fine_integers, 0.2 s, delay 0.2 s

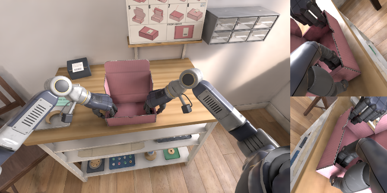R 482 -155 824, 14 -1 -99, 20 98 2, 15, tips 15 32 125, 24 63 125, 6 61 126, -10 40 66, -21 39 60. L 513 53 824, 14 -3 -99, 10 99 -2, 16, tips 15 -30 124, 24 -60 126, 6 -61 125, -10 -40 66, -21 -39 59. Base. Head -14 46. Camera 112 -20 1335, 67 -17 -72, -24 -97 0
48195,-15498,82410,3011,29865,106,1461,1511,3246,12457,2363,6341,12513,615,6072,12559,-990,3996,6629,-2103,3921,5981,51252,5335,82385,1527,29988,-377,1555,1546,-2988,12434,2414,-5989,12559,621,-6099,12539,-960,-4035,6608,-2105,-3923,5943,0,0,0,-2439,8025

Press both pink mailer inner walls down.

48947,-15612,82488,2811,29888,129,345,1514,3765,12422,2364,5697,12517,620,5803,12495,-986,3980,6590,-2122,3926,5968,52088,5100,82468,1067,30008,-352,483,1455,-3630,12435,2348,-5678,12556,625,-5557,12521,-967,-3967,6555,-2082,-3922,5944,-9,-1,0,-2437,8026
